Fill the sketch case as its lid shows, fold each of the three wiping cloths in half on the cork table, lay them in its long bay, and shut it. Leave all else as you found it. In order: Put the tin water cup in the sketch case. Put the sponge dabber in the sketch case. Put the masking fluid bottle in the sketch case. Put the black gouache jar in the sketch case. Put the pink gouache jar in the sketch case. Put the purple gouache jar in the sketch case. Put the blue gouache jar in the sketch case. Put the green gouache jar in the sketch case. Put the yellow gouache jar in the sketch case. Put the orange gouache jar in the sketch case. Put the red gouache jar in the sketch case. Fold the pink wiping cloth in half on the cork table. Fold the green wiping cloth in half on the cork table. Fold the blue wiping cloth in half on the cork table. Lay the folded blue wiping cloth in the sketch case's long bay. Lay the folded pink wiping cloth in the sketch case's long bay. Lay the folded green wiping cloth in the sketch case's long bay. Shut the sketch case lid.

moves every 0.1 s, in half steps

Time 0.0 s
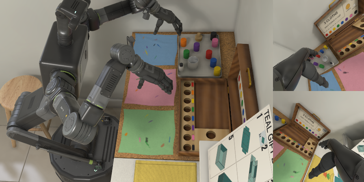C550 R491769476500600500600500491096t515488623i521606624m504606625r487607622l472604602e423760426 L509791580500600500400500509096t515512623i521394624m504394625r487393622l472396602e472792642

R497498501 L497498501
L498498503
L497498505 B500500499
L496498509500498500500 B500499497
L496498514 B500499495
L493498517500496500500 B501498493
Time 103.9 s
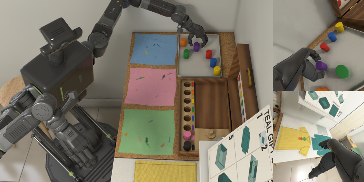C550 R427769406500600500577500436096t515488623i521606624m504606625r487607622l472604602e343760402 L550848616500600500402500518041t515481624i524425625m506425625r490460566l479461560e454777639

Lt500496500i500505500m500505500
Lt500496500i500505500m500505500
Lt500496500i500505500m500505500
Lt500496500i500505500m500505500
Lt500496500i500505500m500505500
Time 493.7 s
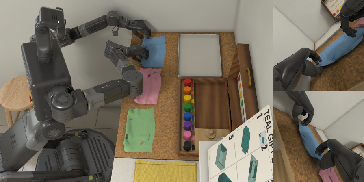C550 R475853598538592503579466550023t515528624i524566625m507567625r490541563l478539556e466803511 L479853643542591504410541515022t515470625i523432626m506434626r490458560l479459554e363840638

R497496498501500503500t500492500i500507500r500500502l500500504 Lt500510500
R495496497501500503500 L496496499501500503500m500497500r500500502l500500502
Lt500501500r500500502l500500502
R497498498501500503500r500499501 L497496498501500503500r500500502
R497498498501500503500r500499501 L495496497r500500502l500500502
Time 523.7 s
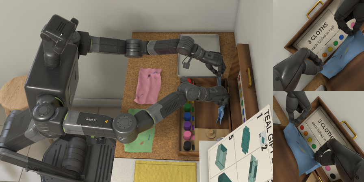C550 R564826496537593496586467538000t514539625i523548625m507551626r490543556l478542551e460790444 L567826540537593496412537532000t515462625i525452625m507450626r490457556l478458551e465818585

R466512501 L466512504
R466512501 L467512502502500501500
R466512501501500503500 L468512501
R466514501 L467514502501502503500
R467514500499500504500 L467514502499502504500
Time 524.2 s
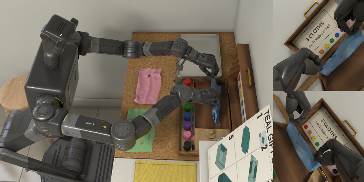C550 R556830496537593497587467538000t514539625i523548625m507551626r490543556l478542551e458792437 L560830541537593497412536532000t515462625i525452625m507450626r490457556l478458551e461824589

R467514502499500504500 L467514502499500504500
R468512501 L468514501
R468516501501500506500 L470516502502500504500
R470518502 L472518503501500506500
R473520501501500506500 L473518501500500507500
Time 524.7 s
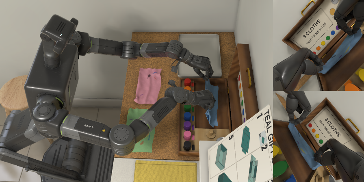C550 R549834497533594497588470538000t514539625i523548625m507551626r490543556l478542551e457793432 L553834541533594497411532532000t515462625i525452625m507450626r490457556l478458551e458829592

R473522501500500507500 L475522502500500507500
R474522500500500507500 L475522502500500507500
R475524502502500508500 L475522502500500507500
R478526500502500508500 L477524502502500508500
R480526501501500510500 L480524501502500508500
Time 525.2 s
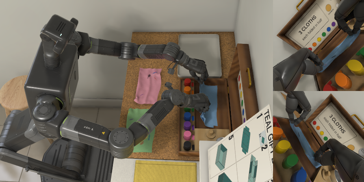C550 R544840498527596498590476537000t514539625i523548625m507551626r490543556l478542551e456796430 L548840542527596498409527532000t515462625i525452625m507450626r490457556l478458551e455832594

R484524499499500509500 L486524500502500508500
R487522498500500507500 L488524500500500507500
R490520501501500506500 L490520501500500507500
R493516500501500506500 L491516499501502506500
R494510498 L493510500e502496504
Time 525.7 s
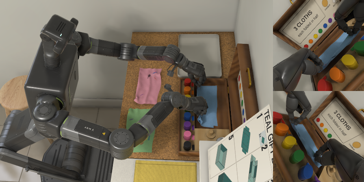C550 R541846498522598498591481537000t514539625i523548625m507551626r490543556l478542551e456798431 L545846542522598498408521533000t515462625i525452625m507450626r490457556l478458551e454833594

R496506499501500503500 L496506499501500503500
hold
hold
L497498501
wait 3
R498494499 L501494498
R501492498 L503490499
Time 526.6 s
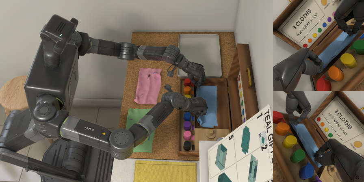C550 R541846498521598498591481537000t514539625i523548625m507551626r490543556l478542551e456798431 L545846542521598498408520532000t515462625i525452625m507450626r490457556l478458551e454833595

R507486497499500497500 L507486500499500497500
R511484498 L510484499
R513478499499498494500 L513478499501500496500
R516476498 L514474500501500496500
R518472498499500494500 L517470499499500494500
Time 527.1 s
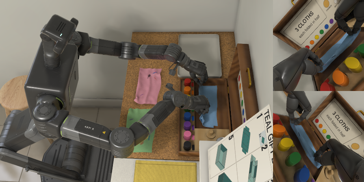C550 R544843498523597498590479538000t514539625i523548625m507551626r490543556l478542551e456796432 L548843542523597498408523532000t515462625i525452625m507450626r490457556l478458551e456831594

R523468498499500494500 L520468499499500494500
R523466498500500493500 L522466500500500493500
R523466498500500493500 L523464498500502493500
R524466496 L524464499
R525466498501500496500 L523466498501500496500
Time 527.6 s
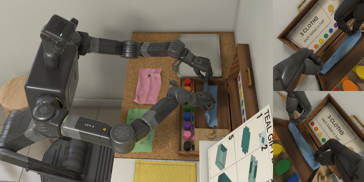C550 R550836497527596497589475538000t514539625i523548625m507551626r490543556l478542551e457793435 L554835542527596497409527533000t515462625i525452625m507450626r490457556l478458551e459827592

R525464498499500494500 L523466498501500496500
R524466496499500494500 L524468496499500494500
R522466495499500494500 L525466498499500494500
R522468495501500496500 L524466496499500494500
R523466498501500496500 L523466498501500496500
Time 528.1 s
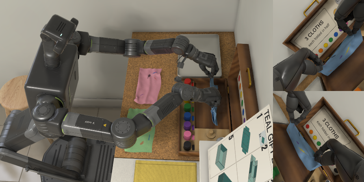C550 R556828497531595497588472538000t514539625i523548625m507551626r490543556l478542551e459790438 L560828541531595497410530533000t515462625i525452625m507450626r490457556l478458551e463821589

R524466496501500496500 L523464498501500496500
R525468498499500494500 L525468498501500496500
R527472496499500494500 L527470496499500494500
R528474497499500494500 L529476495499500494500
R529480495501500496500 L530480498499500494500
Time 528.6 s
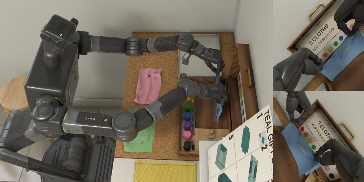C550 R563822496534594497587469538000t514539625i523548625m507551626r490543556l478542551e460787444 L567821541534594496411533533000t515462625i525452625m507450626r490457556l478458551e466815585

R528484497501500496500 L528484497501500496500
R527488496 L525488498501500496500
R521490497499500497500 L521490497
R516492498499500497500 L516492498
R509494497 L511492498499500497500
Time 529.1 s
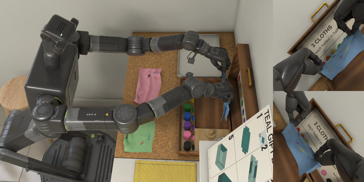C550 R570819496536593497586468539000t514539625i523548625m507551626r490543556l478542551e461786453 L573819540536593496412535533000t515462625i525452625m507450626r490457556l478458551e468811580

R504494498 L506492499
R501494498 L503494499
R498496499
hold
hold
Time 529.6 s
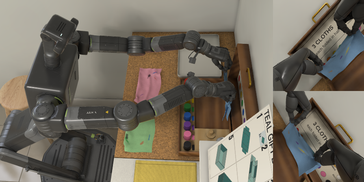C550 R571819496537593497586467538000t514539625i523548625m507551626r490543556l478542551e461786455 L575819540537593496413536533000t515462625i525452625m507450626r490457556l478458551e468810580

R494496498501500498500
hold
hold
R497498498
hold
